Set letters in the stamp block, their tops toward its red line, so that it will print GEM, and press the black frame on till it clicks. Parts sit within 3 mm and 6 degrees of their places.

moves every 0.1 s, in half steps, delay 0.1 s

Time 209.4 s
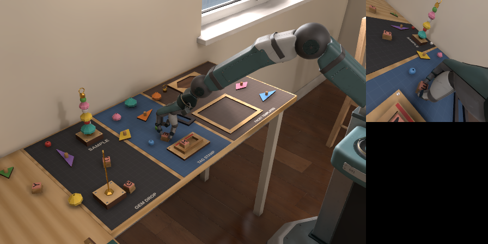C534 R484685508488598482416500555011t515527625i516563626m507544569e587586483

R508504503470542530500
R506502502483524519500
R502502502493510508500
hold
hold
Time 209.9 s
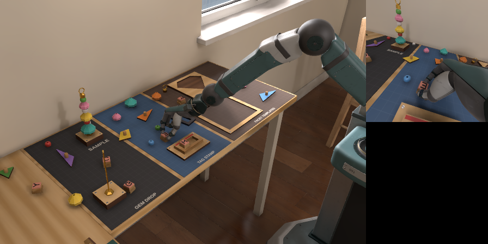C534 R485686508462587469438500578011t516528625i515563625m507544568e589584483

R502474498t500506498i501495499
R508446495502498498500t500510497i501491498m500500498
R525424488504494496500t500511497i501490497m500500497
R548424477507492492500t500511497i501489497
R577454463509486489500m500500497
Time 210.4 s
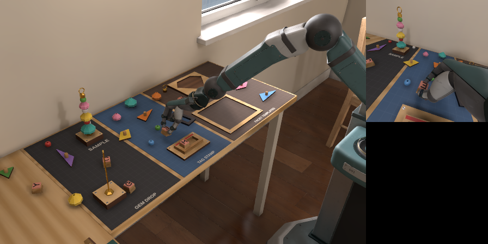C534 R487677507463588470436500577010t516529624i515563626m507544567e594579481

R595492454511482487500i502489497
R579524463509484489500m500501498
R546538477505490492500
R519530489502496496500
hold
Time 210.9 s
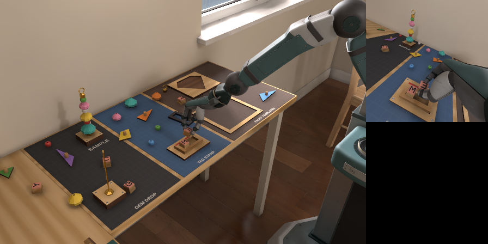C534 R506675499474593473428500569010t516529624i516563626m507545563e606569477

R502502498
hold
hold
R498504500496502496500
R496508502493506489500
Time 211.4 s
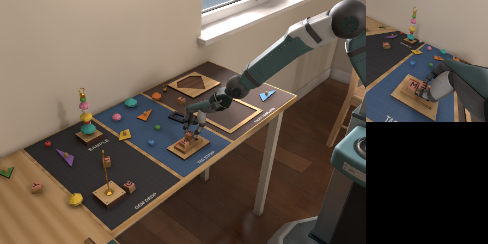C534 R507677499475593473427500569010t516529624i516563626m507545563e605569477

R494512502491506487500
R494510502491506487500
R496510502491506489500
R498510502494506494500
R500510502
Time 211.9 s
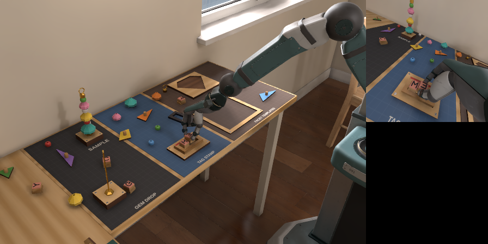C534 R505680499482593467432513572010t516529624i516563626m507545563e602572478

R498508502500500498500
R496504504
R498502502503500510500
R504504498506500524500
R508506495506500524500
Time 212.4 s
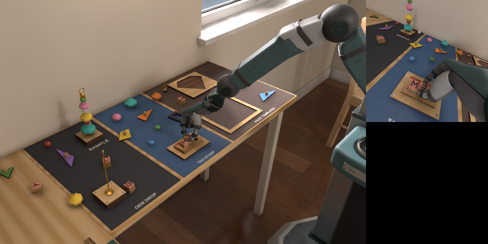C534 R505681499481592467432512573010t516529624i516563626m507545563e601573478

R506510494503502518500
R502510494501502510500
R500512496
R500510498
R500500500500500500500
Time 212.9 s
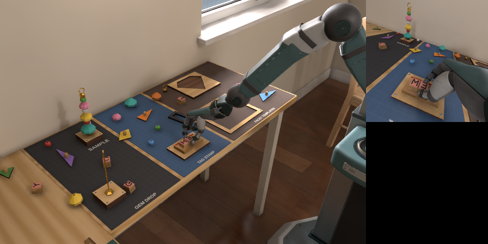C534 R506683498468590470432500573010t516529624i516563626m507545563e601572478

hold
hold
hold
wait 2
Rt500509498i501490497m500500499
R500498500t500504499i501495499
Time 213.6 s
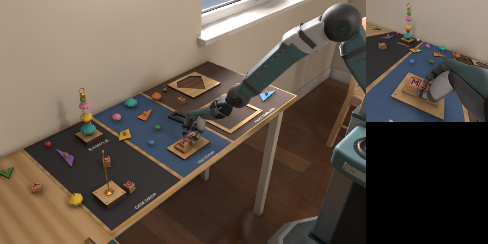C534 R506683498468590470432500573010t516529624i516563626m507545563e601572478

Rt500499500i500501500m500500501
R500494498t500498500i500503500m500500501
R496478496t500496500i500505500
R491462487500498500500t500487500i500514500m500499503
R472458464500492500500i500514500m500499507
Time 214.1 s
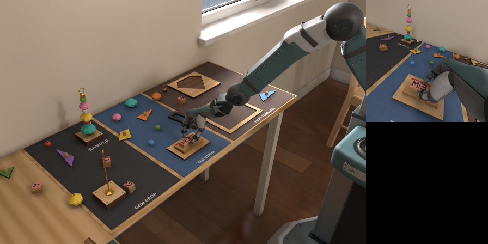C534 R505679497468590470432500573018t515523624i516569626m507545564e603571477

R450466436498488502500t500492500i500510500m500498507
R432482413496486504500i500503499m499500506
R422496402496484504500m499500504
R421504396496484504500
R419504394496484504500m500500502
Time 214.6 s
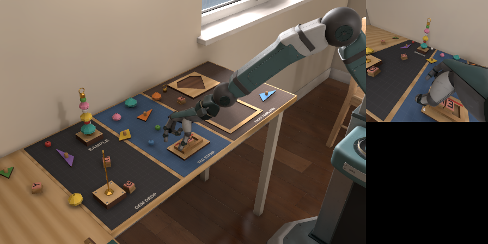C534 R490674479470589464424500565030t515515624i516578625m506543573e599573472

R421504394496486504500
R421504394494488504500
R425504399494488506500
R430504409496490504500
R447504430496492504500
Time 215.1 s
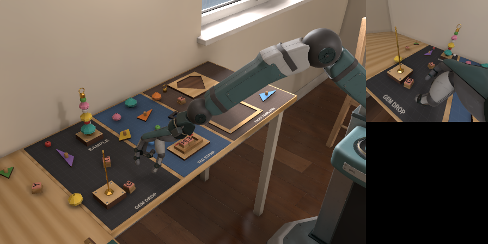C534 R470675452472586457417501555030t515515624i516578625m506543574e586584463

R465502454
R484500477498498502500
hold
hold
hold
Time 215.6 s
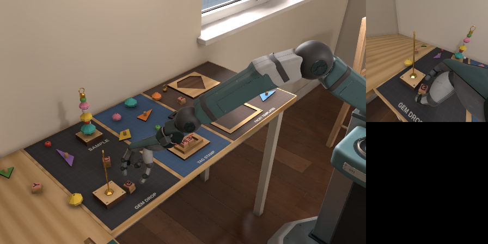C534 R464676444473585455415501553030t515515624i516578625m506543574e581590459

R488518505496504504500t500505500i500496500
R475536510493508508500
R477546510493508508500t500505500i500496500
R487540507t500504500i500496500
R498524504498502502500t500504500
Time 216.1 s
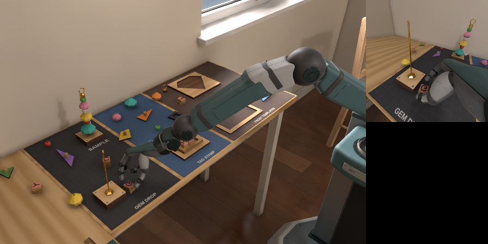C534 R459683446467582453417499556023t516521624i516574625m506543574e577596460

Rt500504500i500496500
Rt499504500i499497500
Rt499504500i499497500
R500500500t500504500i500496500
Rt500504500
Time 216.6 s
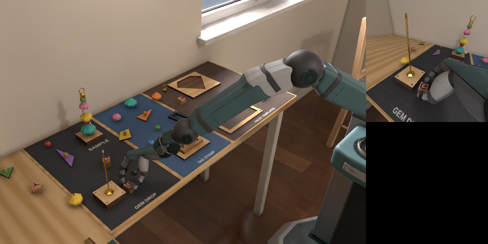C534 R459685446467582453418500557016t515526624i515570625m506543574e577597460

Rt500504500i500496500
R500496500t500504500i500496500
R504476502t500504500i500496500
R512454505t500500499i500501500
R533440516500502500500t500503499i500497499m500500499
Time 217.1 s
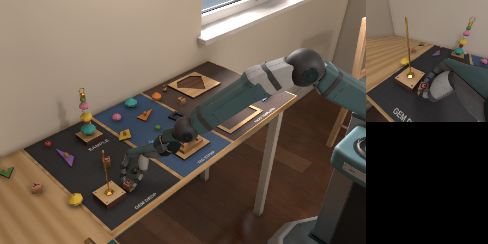C534 R460682446467582453418499557010t515530625i515566625m506543574e577596460

R556444530500504500500m500500497
R572474537500506500500i500496499
R572510537500506500500m500500497
R552540526500504498500t500503499m500500497
R529552516
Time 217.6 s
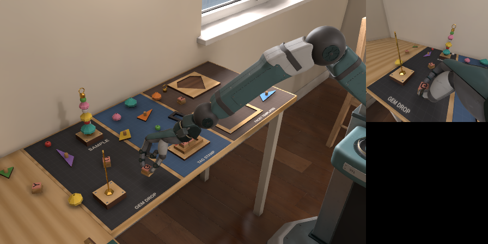C534 R475676454465582454420499560009t515530624i515565625m506543571e588582463

R514550507
R504538502504498496500
R498518500519482489500t500501501i500499501m500500505
R496506500519482487500
R498500500511490493500t500501501i500498501
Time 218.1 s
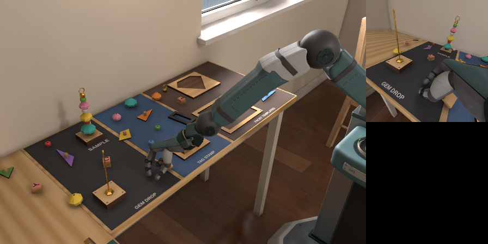C534 R477685455473587460416499554005t515533624i516563625m506543572e585585463

Rt500503500i500496500
Rt500504500i500495500m500500501
R500500500t500504500i501495500
Rt500504500i501495500
Rt500504500i501495500
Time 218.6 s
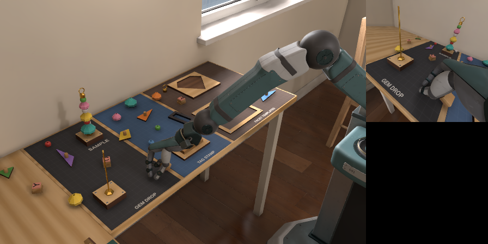C534 R477685455474588460415499553000t515537624i516557626m506543574e585585463

R500498500t500496500i500501500
R502484502t500481500i499518500
R506466504498504502500t500475500i499525500
R519452517492510505500
R534448530487518511500
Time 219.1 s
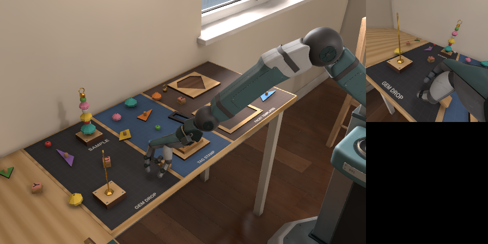C534 R478680456472587460416499555022t515521625i516573626m506543574e587583463

R551466544481526517500
R561492552475532518500
R553508546477528516500
R538508533485518511500
R519504517494510506500
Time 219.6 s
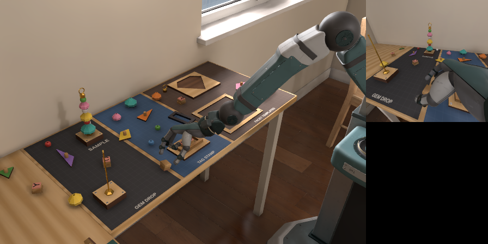C534 R490675467451574454431500572032t515514624i516579626m506543574e597574467

R508502507498504502500
hold
hold
R491514507t500506500i500495500
R483530513500502500500
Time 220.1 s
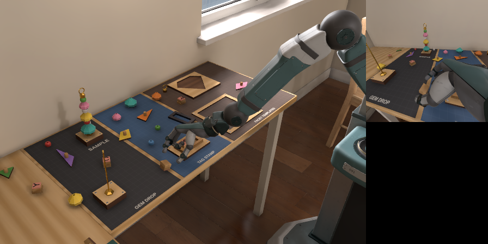C534 R491676468449572454433500574032t515514624i516579626m506543574e598574468

R481540515t500506500i500495500
R485542513500502500500t500504500i500494500
R491540509t500504500i500494500
R496534504i500494500
R500520502t499504500i499494500
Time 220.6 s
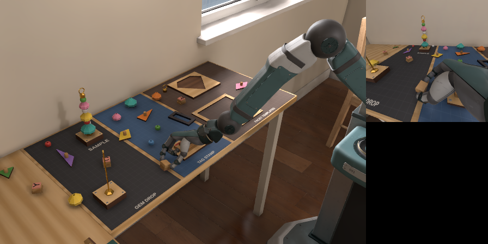C534 R488686471448572454434500575020t516522624i516570626m506543574e590580469

Rt500504500i500494500
R500500500t500504500i500493500
Rt500501500i500497499
Rt500506499i500492498m500500498
Ri501493498m500500497
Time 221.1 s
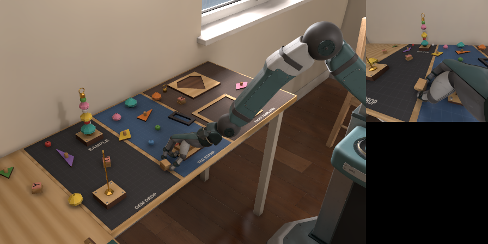C534 R488687471448572454434500575015t515524625i515564626m506543574e589582470

Rt501507499
Ri501495499m500500497
R500496500t501508498i501494498m500500497
R500478500t501510498i501491498m500500497
R498460498504496498500m500500497
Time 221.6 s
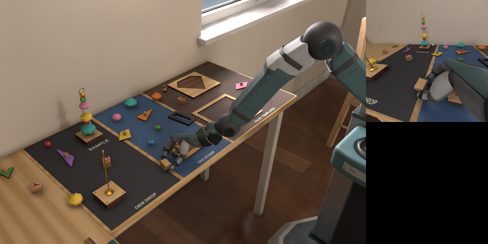C534 R488687471448572454434500575013t515525624i516563625m506544570e589581470

R493456491524480498500t500509498i501491498m500500497
R487464483546464495500t500509498i501491497m500500497
R484478477559454494500m500500497
R482488475563450494500
R482496473562448496500m500501497
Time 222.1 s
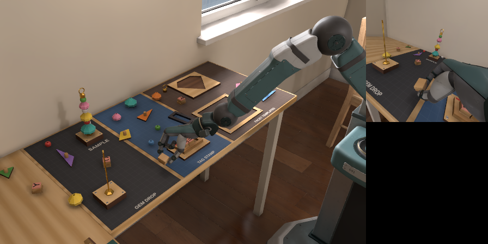C534 R485679468461587469417481552010t515527624i515561625m507544565e593577468

R482498471562448496500
R486498471562448498500
R486498471562448498500
R486502471562448498500
R488502471562448500500
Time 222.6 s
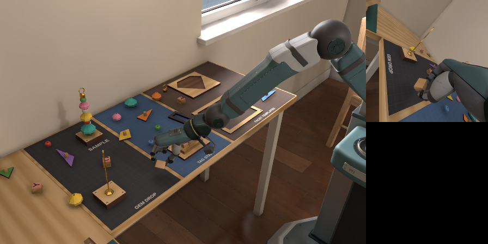C534 R482679463470595507405470493011t515527624i515562625m507545563e591579464

R488502471562446500500
R490504473562448502500
R490506473562448502500
R492512475560450504500
R495520482544462503500
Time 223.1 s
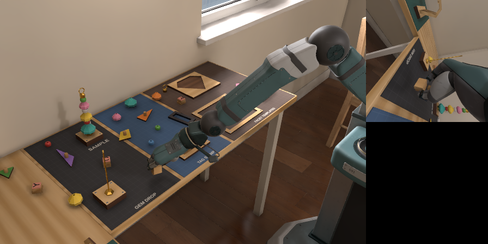C534 R478679457457581541421489439011t515527624i515562625m507545563e589581460

R497528488526478502500
R498530496512490501500
R500528498
R500518500
hold
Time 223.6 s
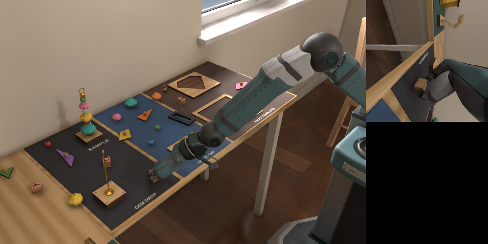C534 R477686456450572547431500427011t515527624i515562625m507545563e586585458

hold
R498500500485514485500t501508498i501493498
R494498500468528472500t501507499i501494499
R492498501456542465500t502506499i501495499m500500501
R492498503452550467500t502505499
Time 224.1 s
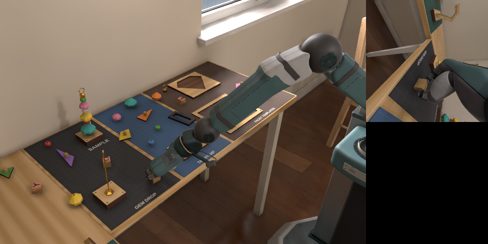C534 R477686455465584542422499437011t514527624i515562625m507545563e585585459

R494498506450558471500t502504499i501496499m500500502
R494498504451562479500t501503499m500500503
R496498504451564485500i500496499m500499503
R498500506453566491500m500499503
R499502508452568499500
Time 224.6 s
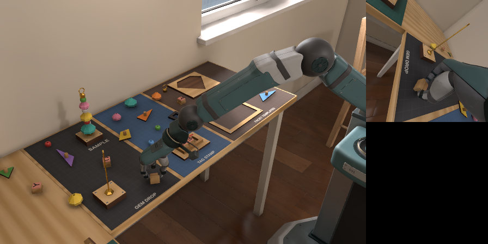C534 R477686455499600508401500486011t515527624i516562625m507544566e582589461

R499502508452566505500
R504502506451566511500
R506504504449564515500
R506506504448560523500
R506506504448554529500
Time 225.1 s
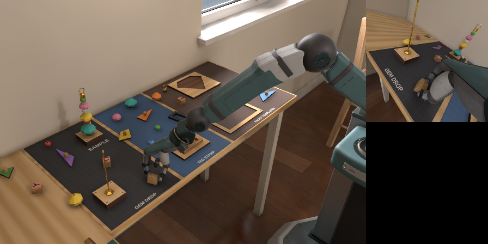C534 R477687455480591464412500548011t515527624i515562625m507543567e584586463

R508506505454544531500
R506506502462532529500
R504504502477518518500
hold
R500500500
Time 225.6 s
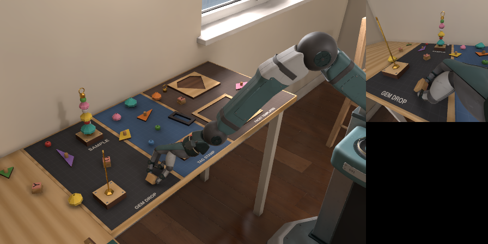C534 R477687455453572449427501568011t515527624i515562625m507543567e584586463

hold
R500496500
R500480500504496500500
R498464500512492501500
R496464500532478504500
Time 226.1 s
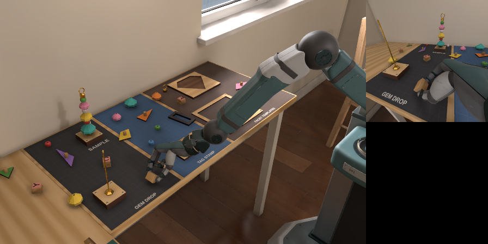C534 R477684455454573450426499567011t515527624i515562625m507543567e585585463

R494478500552464504500
R494488498562456504500
R496494496564454504500
R496498496564456506500
R494500498566456506500
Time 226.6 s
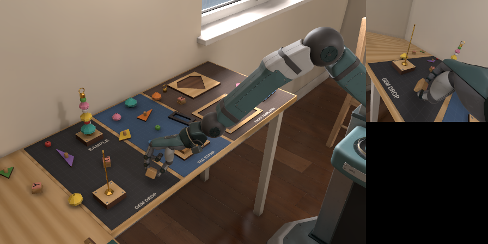C534 R476680456464590476409472531011t515527624i515562625m507543567e587583463

R496500498566456507500
R498500496566456507500
R500500494566456506500
R500502496566458506500
R500504498566458506500
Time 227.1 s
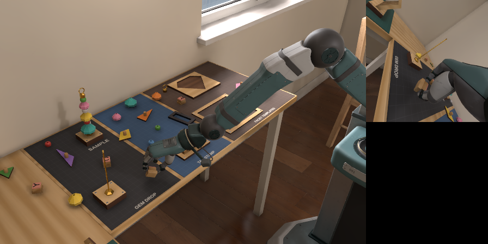C534 R475681457460590516410464474011t515527624i515562625m507543567e587583461

R500506498566458506500
R500504498568460509500
R500506498566460508500
R500510500560466508500
R502518500550472505500
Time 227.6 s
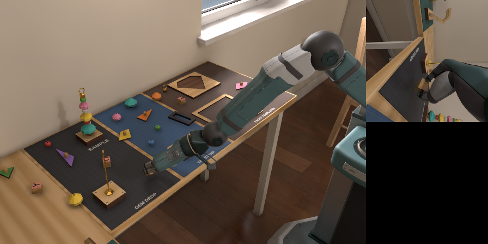C534 R475681457442567546430488430011t515527624i515562625m507543567e586584459

R502524500530484504500
R502524500
R504516498
R508506495500500500500
R511504493
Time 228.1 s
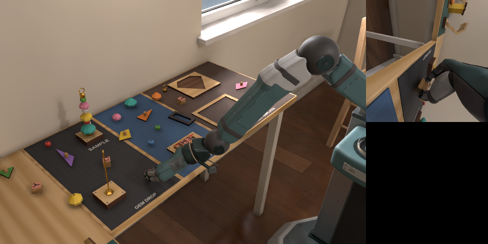C534 R475685458436557551438500422011t515527624i515562625m507543567e584587459

R509504493500498500500
R509506493
R509506493
R506504494
hold
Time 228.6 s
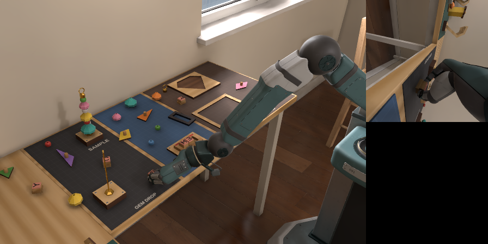C534 R478687456435557551439500421011t515527624i515562625m507543567e584586458

hold
hold
R500498500t500502500i501498500
Rt501500500i500499500
Rt500498500i500502500
Rt500496500i500504500
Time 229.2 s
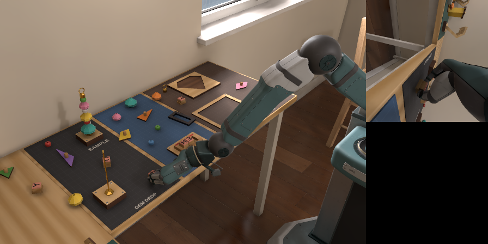C534 R478686456435557550439500421012t516526624i515563626m507543567e585586458

R500498500t500489500i500514500m500500502
R500494500t500488500i500515500
R500474500500500498500t500493500m500501503
R504450500498502496500i500504499m500500505
R514430499491506489500
